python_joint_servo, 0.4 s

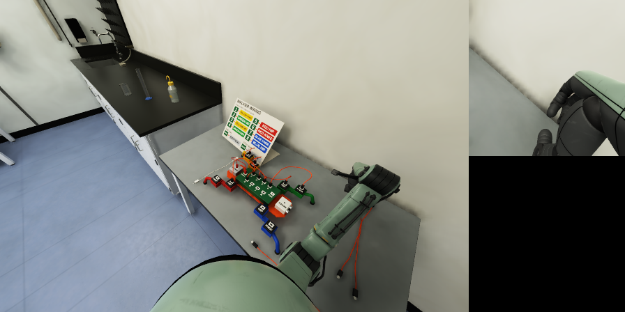R joints 53 33 106 9 -92 -11, 517 -500 177, 12 -14 -98, 77 -61 18, 12, tips 22 34 129, 23 78 130, 8 53 89, -13 48 79. Torso joints 552. Base. Head 0 44. Camera 112 0 736, 72 0 -69, 0 -100 0
arm.servo_j([0.931, 0.581, 1.850, 0.160, -1.613, -0.191])
arm.gripper.move(0.012)
arm.move_thumb(0.022, 0.034, 0.129)
arm.move_index(0.023, 0.078, 0.130)
arm.move_middle(0.008, 0.053, 0.089)
arm.move_ring(-0.013, 0.048, 0.079)
torso.move(0.552)
base.move(0.000, 0.000, 0.000)
head.move(0.000, 0.767)

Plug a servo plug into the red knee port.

arm.servo_j([0.911, 0.611, 1.742, -0.065, -1.578, 0.281])
arm.gripper.move(0.013)
arm.move_index(0.023, 0.078, 0.131)
arm.move_middle(0.008, 0.052, 0.089)
